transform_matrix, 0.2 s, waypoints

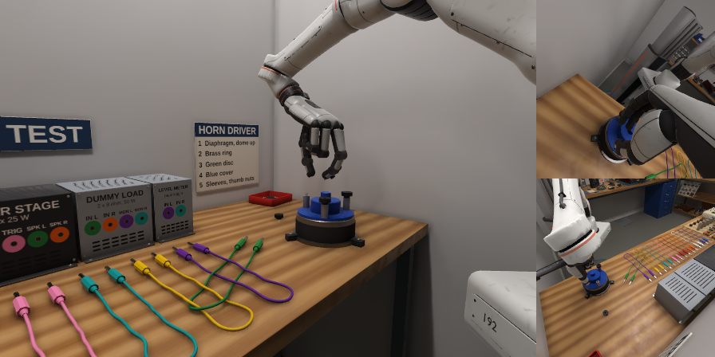R 320 -501 952, 1 1 -100, -76 65 0, 31, tips 21 40 176, 34 93 178, 9 93 178, -14 57 94, -31 57 83. Base. Camera 422 260 1038, 4 -99 -14, -100 -4 0
matrix: -0.650 -0.760 0.005 0.320 -0.760 0.650 0.011 -0.501 -0.012 0.003 -1.000 0.952; gripper: 0.031; thumb: 0.021 0.040 0.176; index: 0.034 0.093 0.178; middle: 0.009 0.093 0.178; ring: -0.014 0.057 0.094; little: -0.031 0.057 0.083
base: 0.000 0.000 0.000

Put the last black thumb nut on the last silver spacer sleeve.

matrix: -0.380 -0.925 -0.004 0.339 -0.925 0.380 0.007 -0.514 -0.005 0.006 -1.000 0.949; thumb: 0.020 0.040 0.176; middle: 0.009 0.092 0.178; ring: -0.014 0.057 0.093; little: -0.030 0.056 0.084
